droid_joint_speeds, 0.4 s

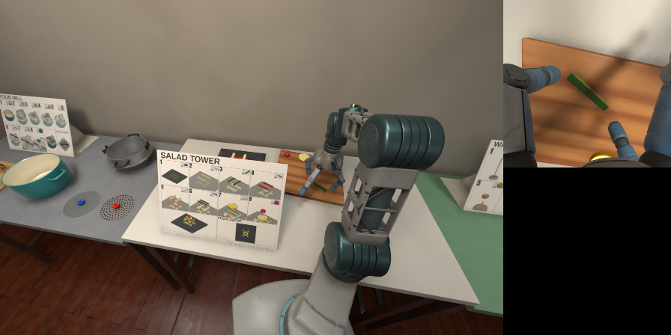R joints 42 -28 10 113 0 57 -48, 515 -189 72, 0 0 -100, 82 57 0, 96, tips 0 -57 158, 124 0 138, 0 57 158, -124 0 138. Torso joints 595. Base. Camera 21 153 670, 70 -8 -71, -12 -99 0

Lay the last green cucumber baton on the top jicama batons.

[0.01, 0.00, 0.01, 0.01, -0.01, -0.03, -0.01, 0.40, 0.000, 0.000, 0.000, 0.000, 0.000, 0.000, 0.000, 0.000, 0.000, 0.000, 0.000, 0.000, 0.000, 0.000, 0.000, 0.000]
